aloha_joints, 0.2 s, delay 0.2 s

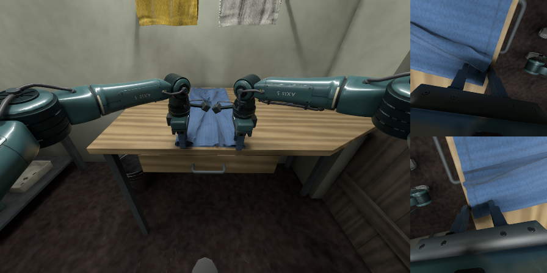R joints 106 22 -110 73 -76 78 139, 569 -121 796, 9 -1 -100, 100 -1 9, 42. L joints 99 15 -99 65 -83 84 138, 581 79 796, 9 -1 -100, -100 1 -9, 42. Torso joints 193. Base. Head 0 35. Camera 117 0 1138, 82 0 -57, 0 -100 0
[1.730, 0.270, -1.736, 1.137, -1.440, 1.464, 2.414, 0.39, 1.845, 0.379, -1.914, 1.277, -1.328, 1.366, 2.421, 0.38, 0.193, 0.000, 0.000, 0.000, -0.001, 0.609]

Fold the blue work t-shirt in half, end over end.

[1.719, 0.269, -1.740, 1.133, -1.445, 1.455, 2.412, 0.39, 1.833, 0.376, -1.918, 1.273, -1.333, 1.357, 2.419, 0.38, 0.193, 0.000, 0.000, 0.000, -0.001, 0.609]
